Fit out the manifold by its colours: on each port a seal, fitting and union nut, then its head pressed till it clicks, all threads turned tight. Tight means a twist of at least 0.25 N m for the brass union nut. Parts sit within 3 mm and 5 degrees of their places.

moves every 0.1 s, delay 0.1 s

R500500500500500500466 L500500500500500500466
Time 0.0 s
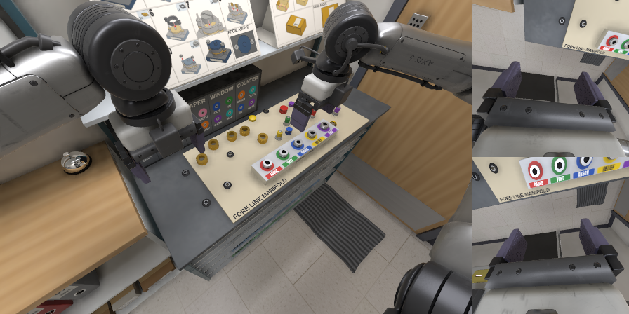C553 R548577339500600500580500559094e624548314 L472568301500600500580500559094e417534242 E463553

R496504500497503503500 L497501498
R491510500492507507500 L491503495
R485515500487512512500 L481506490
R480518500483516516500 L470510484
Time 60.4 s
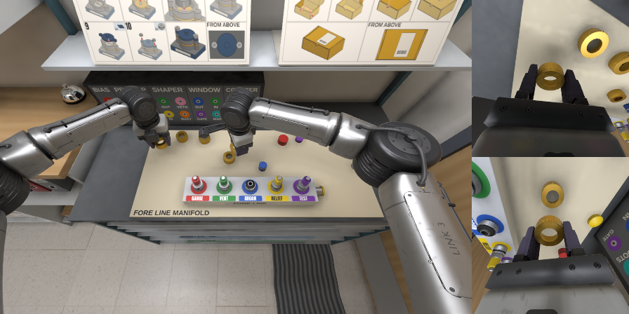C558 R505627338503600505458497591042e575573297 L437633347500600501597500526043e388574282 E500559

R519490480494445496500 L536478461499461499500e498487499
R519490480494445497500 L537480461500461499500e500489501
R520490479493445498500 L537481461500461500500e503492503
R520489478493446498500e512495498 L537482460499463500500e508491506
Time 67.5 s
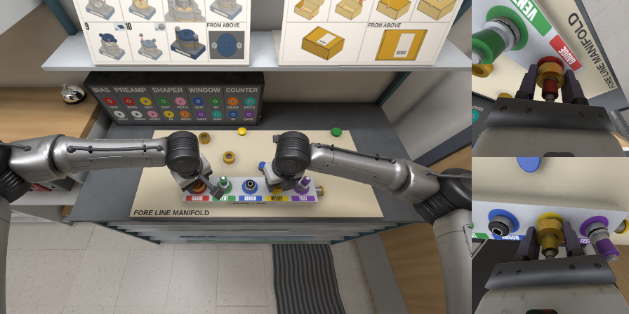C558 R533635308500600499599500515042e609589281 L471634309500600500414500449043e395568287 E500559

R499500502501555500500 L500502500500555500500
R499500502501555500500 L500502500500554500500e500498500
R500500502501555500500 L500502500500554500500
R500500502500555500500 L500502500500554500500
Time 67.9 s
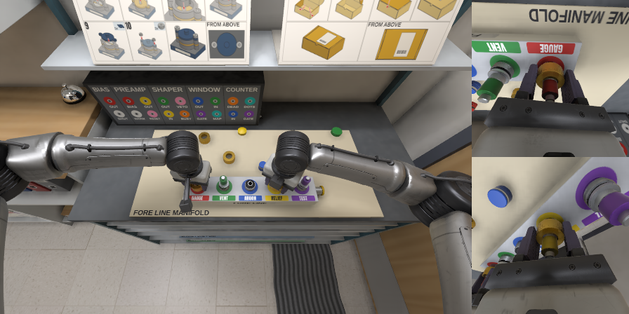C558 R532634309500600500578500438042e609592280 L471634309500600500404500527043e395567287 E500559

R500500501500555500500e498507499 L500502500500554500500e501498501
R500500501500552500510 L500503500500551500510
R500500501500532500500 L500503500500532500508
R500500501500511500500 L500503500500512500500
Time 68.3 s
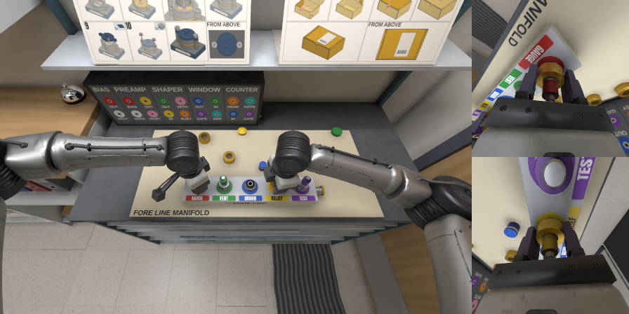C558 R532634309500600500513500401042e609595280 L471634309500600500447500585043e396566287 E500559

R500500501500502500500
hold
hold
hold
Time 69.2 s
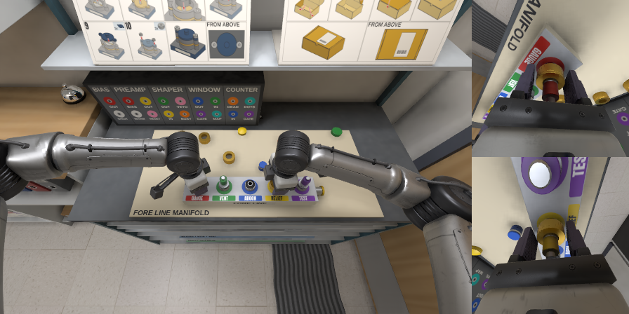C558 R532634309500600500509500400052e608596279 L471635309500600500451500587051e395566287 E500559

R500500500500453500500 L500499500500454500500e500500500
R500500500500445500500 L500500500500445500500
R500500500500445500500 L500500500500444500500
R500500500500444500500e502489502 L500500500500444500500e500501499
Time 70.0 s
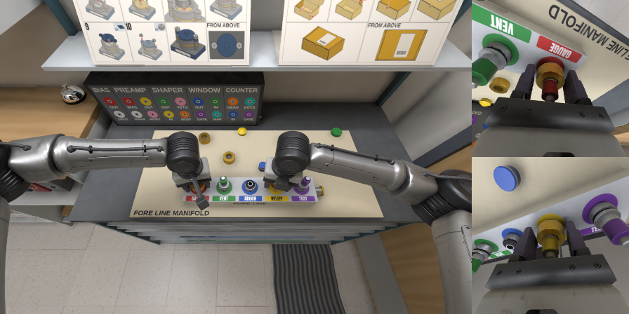C558 R532635309500600500600500491052e609590281 L471635309500600500405500468051e395568287 E500559

R500500500500445500500 L500500500500445500500
R500500500500444500500 L500500500500445500500e500502500
R500500500500444500500e501491502 L500499500500444500500
R500500500500444500500 L500500500500444500500
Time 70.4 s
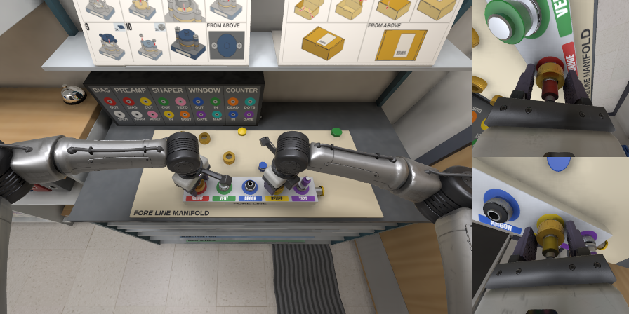C558 R532635309500600500574500567052e609588281 L471635309500600500460500408051e395569287 E500559

R500499500500444500500 L500500500500444500500
R500500500500444500500 L500500500500444500500e500501500
R500500500501444500500 L500500500500444500500
R500500500501444500500 L500500500500444500500
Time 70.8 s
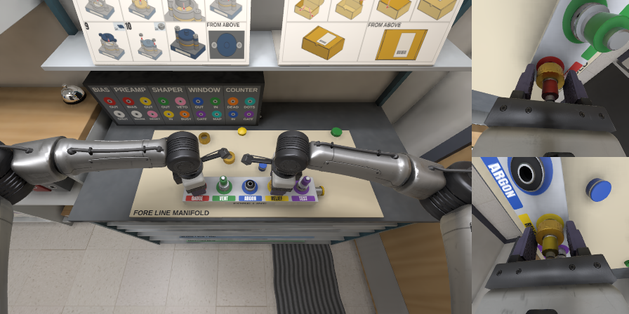C558 R532634309500600500499500600052e609584282 L471635309500600500541500409051e395570287 E500559

R500500500500445500500e500490502 L500500500500444500500
R500500500500445500500 L500499500500445500500
R500500500500444500500 L500499501500444500500e500501500
R500500500500444500500 L500500500500444499500
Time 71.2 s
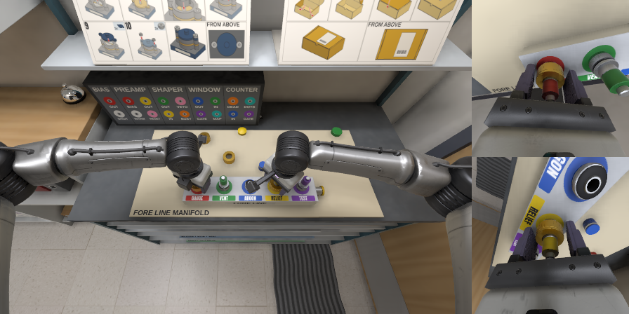C558 R532634309500600500426500567052e609581283 L471634309500600500595500469051e394572287 E500559

R500500500500447500460 L500500500500448500460
R500500500500464500460 L500500500500464500460
R500500500500486500460 L500500500500486500460
R500500500500517500500 L500500500500517500460e499496500
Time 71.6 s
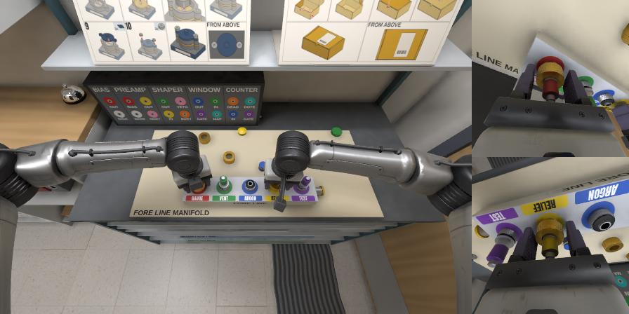C558 R532634309500600500400500501052e609580283 L471634309500600500592500540049e394573286 E500559

R500500500500543500460 L500500500500543500460
R499500500500554500490 L500500500500554500490
R499500500500556500490e499504500 L500500500500556500490e502495500
R499500500500557500490 L500500500500556500490
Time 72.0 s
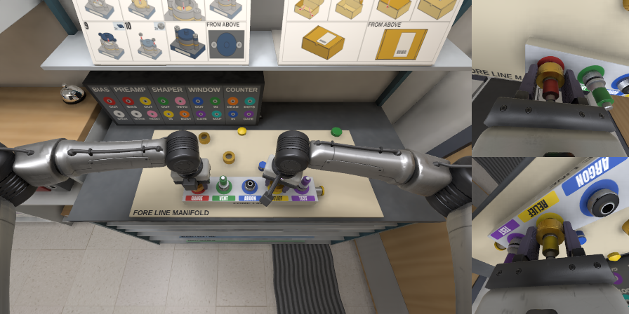C558 R533634309500600500412500548043e610581282 L471634309500600500600500492043e394572286 E500559

R499500500500557500500 L500500500500556500500
R499500500500556500500 L500500500500556500500e502497501
R498500500500556500500 L500500500500556500500
R498500500500557500500 L500500500500556500500
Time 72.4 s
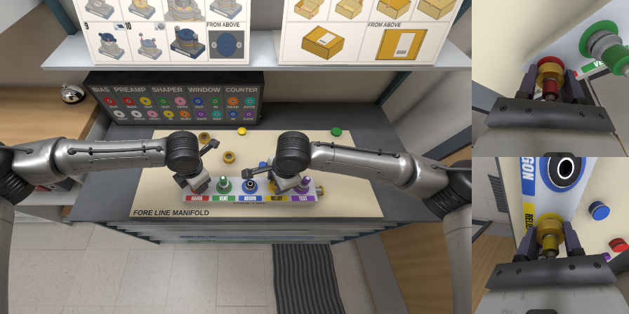C558 R533635309500600500476500597043e610584282 L471635309500600500561500421043e394571287 E500559

R498500501500557500500e499505500 L500500500500556500500e501496501
R498500501500557500500 L500500500500556500500
R498500501500557500500 L500500500500556500500
R499500501501556501500 L500500500500556500500e500496501
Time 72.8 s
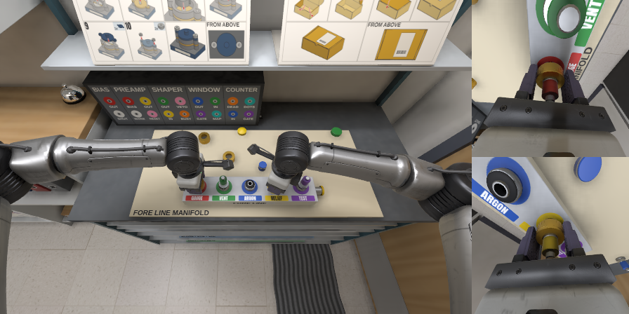C558 R533635309500600500556500583043e609586282 L471634309500600500482500402043e395569287 E500559

R499500501501556500500 L500500500500556500500
R499500501500557500500 L500500500500556500500
R499500502500557500500e499506500 L500500500500556500500e501497500
R499500502500556500500 L500500500500556500500
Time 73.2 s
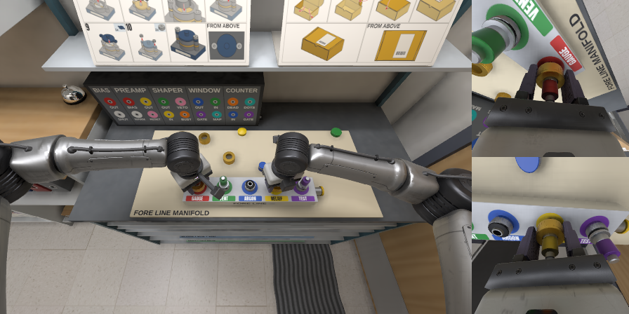C558 R533635308500600500599500513043e609590281 L471635309500600500415500448043e395569287 E500559

R499500502500556500500 L500500500500556500500
R500500502501556500500e498506499 L500500500500556500500e501496501
R500500502501557500500 L500500500500556500500
R500500501500557500500 L500500500500556500500
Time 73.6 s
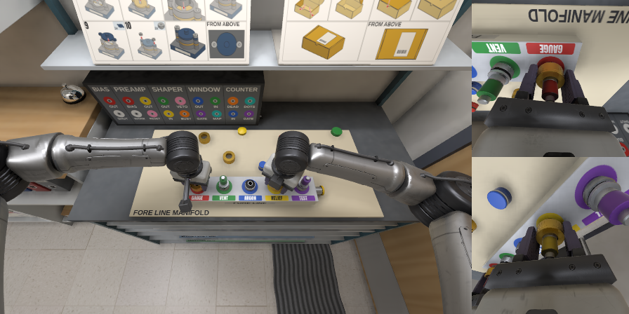C558 R532635309500600500577500436043e609592280 L471634309500600500404500528043e395566287 E500559

R500500501500553500510 L500500500500552500510
R500500501500533500509 L500500500500533500508
L500500500500512500500
R500500501500502500500
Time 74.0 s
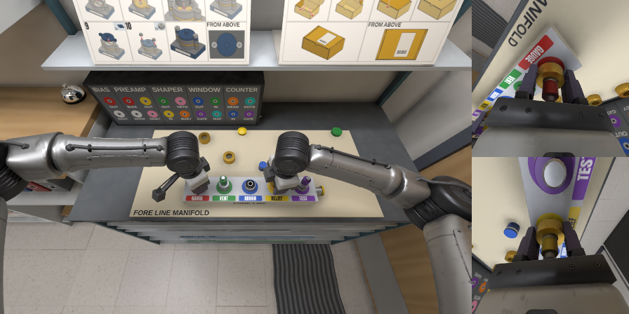C558 R532635309500600500517500401043e608596280 L471635309500600500444500583043e395566287 E500559

hold
hold
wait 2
R500500500500476500500 L500500500500477500500e500497500
R500500500500453500500e502490502 L500500500500454500500
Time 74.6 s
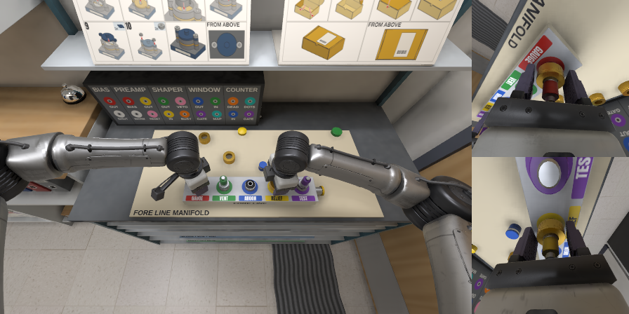C558 R532635309500600500515500401052e608596279 L471635309500600500446500584051e395567287 E500559

R500499500500445500500 L500500500500445500500
R500499500500445500500 L500500500500444500500
R501501500500444500500 L500500500500444500500
R500500500500444500500 L500500500500444500500e500501500
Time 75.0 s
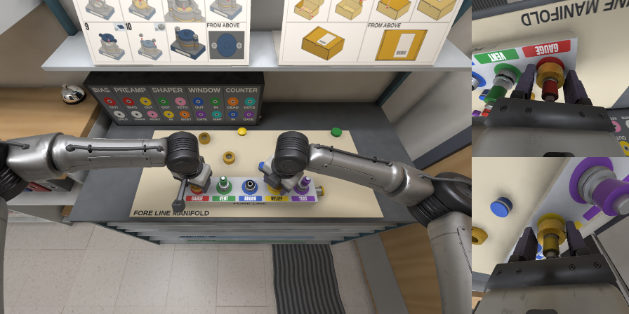C558 R532635309500600500579500438052e609593280 L471635309500600500403500524051e395567287 E500559

R500500500500444500500e502490502 L500501500500444500500
R500500500500444500500 L500500500500444500500
R500500500500445500500 L500499500500444500500
R500500500500445500500 L500500500500445500500
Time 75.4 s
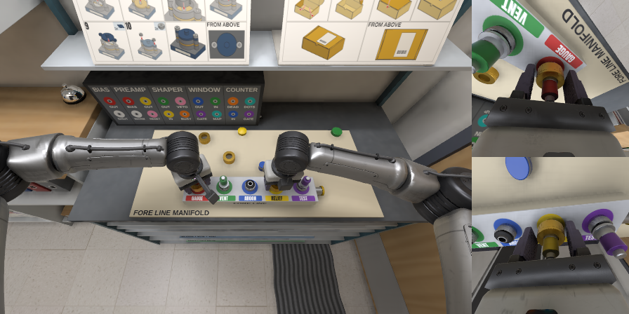C558 R532635309500600500598500518052e609589281 L471634309500600500417500444051e395568287 E500559

R500500500500444500500 L500500500500445500500e500502501
R500500500500444500500 L500500500500444500500
R500500500500444500500e500491502 L500500500500444500500
R500500500500444500500 L500500500500444500500
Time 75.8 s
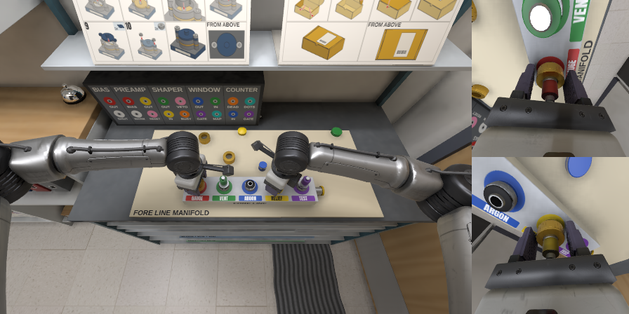C558 R532635309500600500553500585052e609587282 L471634309500600500486500401051e395569287 E500559

R500499500500444500500 L500500500500444500500e500501500
R500500500500445500500 L500500500500444499500
R500500500500444500500 L500500500500444499500
R500500500500444500500 L500501500500445500500e500503500
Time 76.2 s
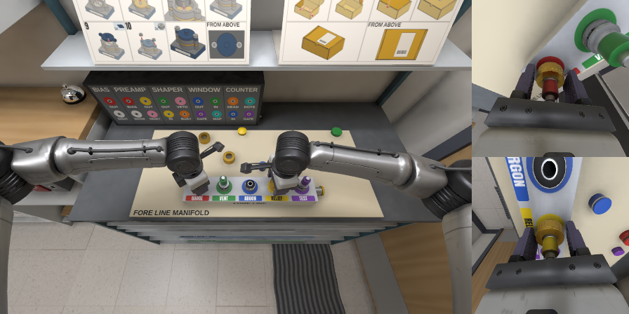C558 R532635309500600500473500596052e609583282 L471634309500600500564500423051e394570287 E500559

R500500500500444500500 L500500500500444500500
R500500500501444500500e501491501 L500500500500444500500
R500500500501444500500 L500500500500444500500
R500500500500448500460 L500500500500447500460e500502500
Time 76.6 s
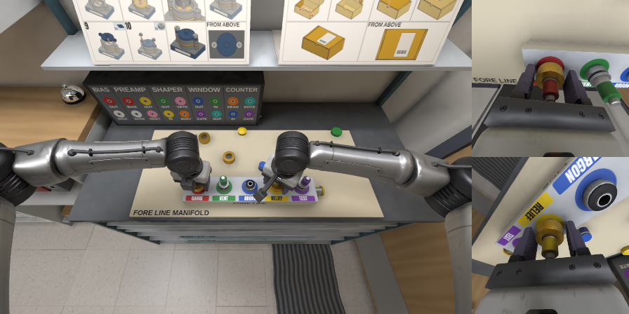C558 R532635309500600500410500544052e609581283 L471635309500600500600500496051e394572286 E500559

R500500500499464500460 L500500500500464500460
R500499500500486500460 L500500500500486500460
R500500500500517500500 L500500500500517500500
R500500500500543500460 L500500500500543500460
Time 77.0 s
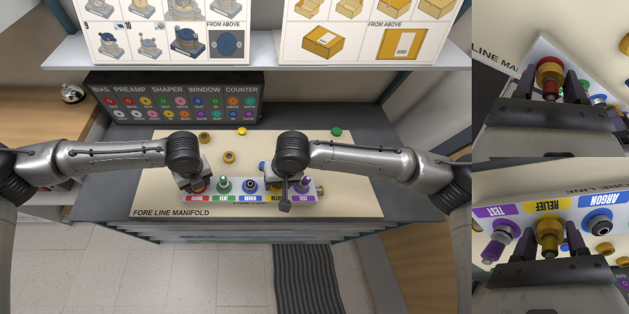C558 R532634309500600500400500493051e609579283 L471634309500600500588500547045e394573286 E500559

R499501499500554500460 L500500500500554500490e502495501
R499501499500556500490 L500500500500556500490
R499501499500556500490 L500500500500556500490
R499501500500557500490e499505500 L500500500500556500500
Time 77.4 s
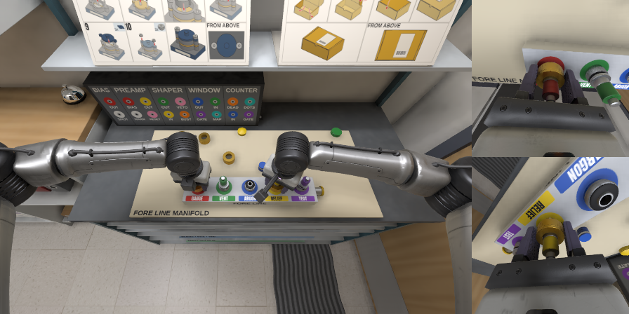C558 R533635309500600500420500560044e609582282 L471635309500600500597500477043e394572286 E500559

R498501500500557501500 L500500500500556500500e501494501
R498501500500556501500 L500500500500556500500
R498501500500556500500 L500500500500556500500
R498501501500557500500e500505499 L500500500500556500500
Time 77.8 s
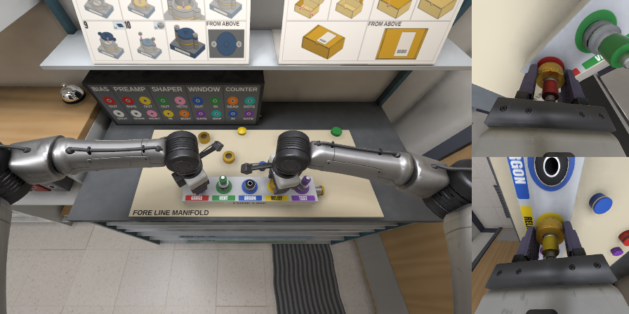C558 R533634309500600500491500600044e610583282 L471634309500600500548500413043e394569287 E500559

R498501501500557501500 L500500500500556500500
R498501501501557501500 L500500500500556500500e502496502
R498501501500556500500 L500500500500556500500
R498501502500556500500 L500500500500556500500
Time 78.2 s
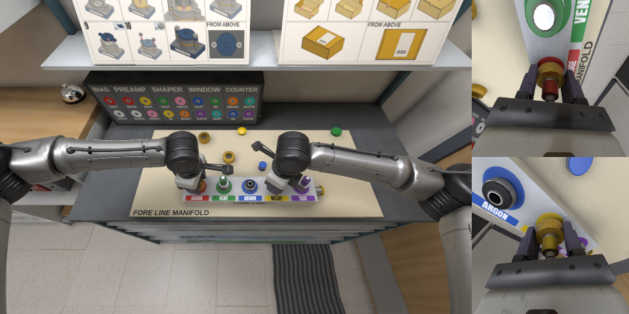C558 R533635308500600500568500573044e610586281 L471635309500600500468500405043e394569287 E500559

R499501502501557500500e497506500 L500500500500556500500e502496501
R499501502501557500500 L500500500500556500500
R499501502501556500500 L500500500500556500500
R499501502501556500500e499506499 L500500500500556500500e501497501
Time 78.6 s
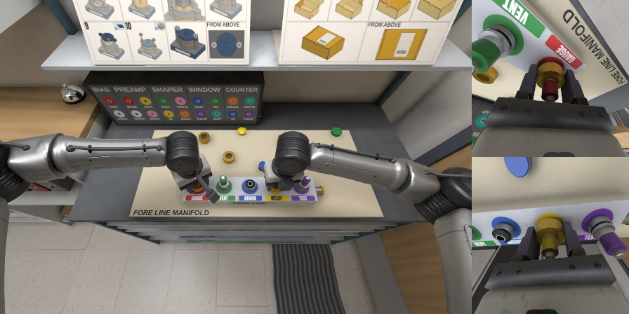C558 R533635308500600500600500499044e609589281 L471635309500600500408500461043e395568287 E500559

R500501502501557500500 L500500500501556500500
R500501502500557500500 L500500500501556500500
R500501502500557500500e499506499 L500500500500556500500e501496501
R500501502500553500510e498510498 L500500500500552500510
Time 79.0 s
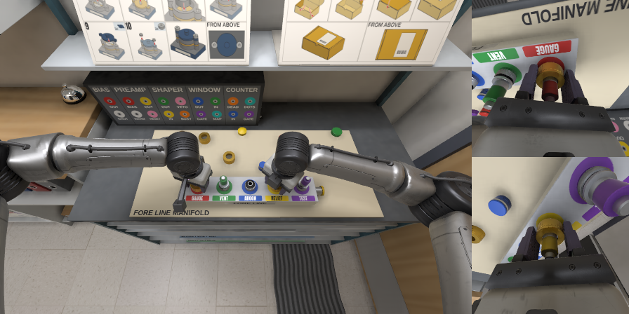C558 R532635308500600500566500425044e609593280 L471635309500600500409500542043e395567287 E500559

R500501501500533500508 L500500500500533500508
R501501501500513500500
hold
hold
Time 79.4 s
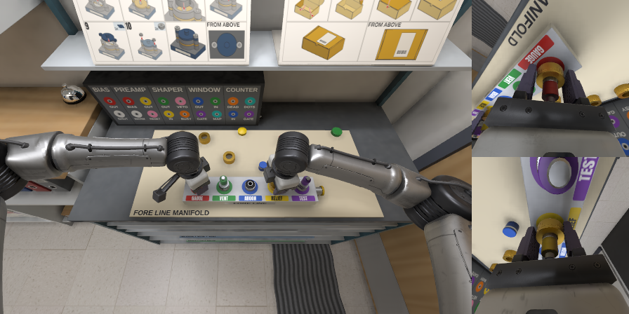C558 R532635309500600500522500402044e608595280 L471635309500600500441500581051e396566287 E500559

R500500500
hold
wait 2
R500500500500478500500 L500500500500477500500
R500500500500456500500 L500500500500455500500
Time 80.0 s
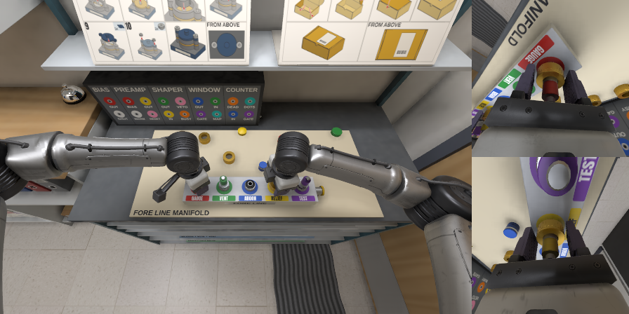C558 R532635309500600500521500402052e609595279 L471635309500600500440500580051e396566287 E500559

R500500500500448500500 L500500500500446500500
R500500500500447500500e501489503 L500500500500445500500e500500500
R500500500500447500500 L500500500500445500500
R500499501500447500500 L500500500500445500500
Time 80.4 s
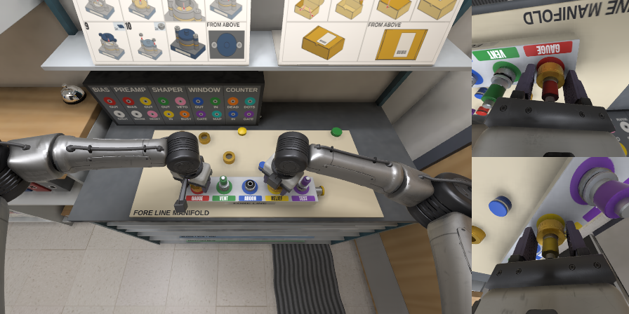C558 R532635309500600500580500440052e609592280 L471635309500600500402500519051e395567287 E500559

R500500500500447500500 L500500500500445500500
R500500500500447500500 L500500500500445500500e500501500
R500500500500447500500 L500500500500445500500
R500500500500447500500e502491501 L500500500500445500500
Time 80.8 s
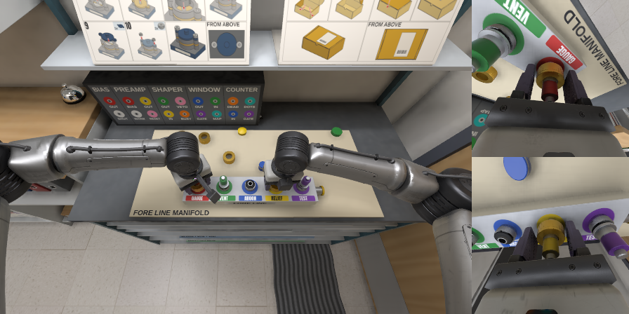C558 R532635309500600500599500515052e609589281 L471635309500600500419500441051e395568287 E500559

R500500500500447500500 L500500500500445500500
R500500500500447500500 L500500500500445500500
R500500500500448500500 L500500500499445500500e500502500
R500499500500448500500 L500500500500445500500
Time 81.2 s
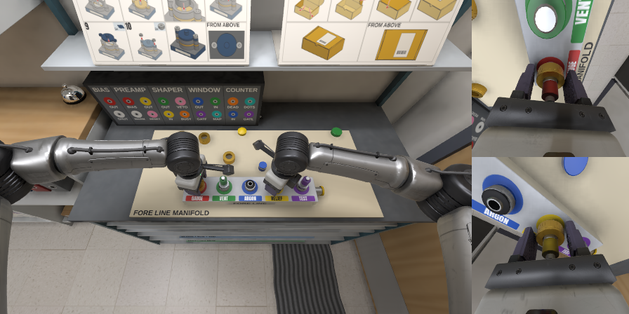C558 R532635309500600500558500581052e609587282 L471635309500600501489501401051e395570287 E500559

R500500500500447500500 L500500500500445500500
R500500500500447500500e500492502 L500501500500445500500e500503498
R500500500500447500500 L500500500500445500500
R500499500500447500500 L500499500500445500500
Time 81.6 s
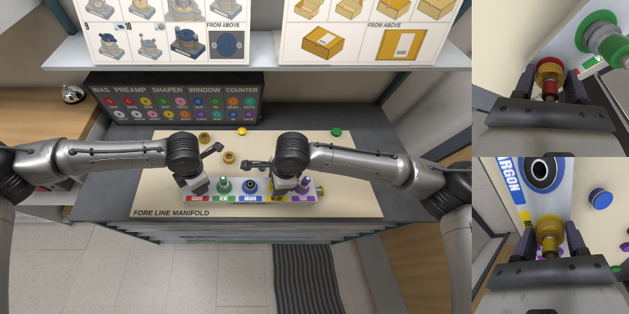C558 R532635309500600500484500599052e609584282 L471635309500600500565500424051e395571287 E500559

R500500500500447500500 L500500500500445500500e498503499
R500500500500447500500 L500501500500445500500
R500500500500447500500 L500500500500445500500e500501500
R500500500500447500500e501492501 L500500500500445500500
